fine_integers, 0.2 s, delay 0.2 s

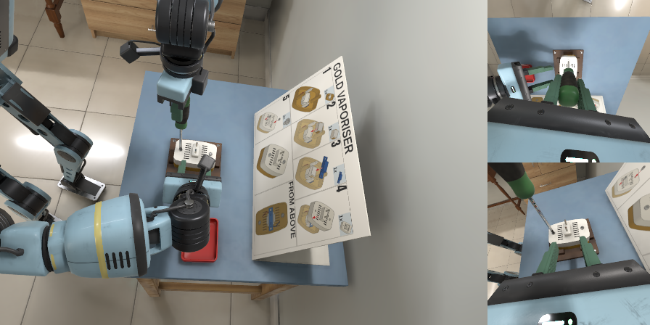R 570 47 94, -30 76 -58, 93 36 0, 42. L 507 93 219, 0 -1 -100, -14 99 -1, 29. Camera 689 -266 758, -3 49 -87, 91 38 18
56967,4693,9391,-12802,-18726,-6606,4173,50731,9292,21943,2206,-31298,134,2882

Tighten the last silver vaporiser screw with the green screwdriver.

56985,4719,9327,-12799,-18719,-6594,4173,50886,9648,21438,-12410,-28835,115,38
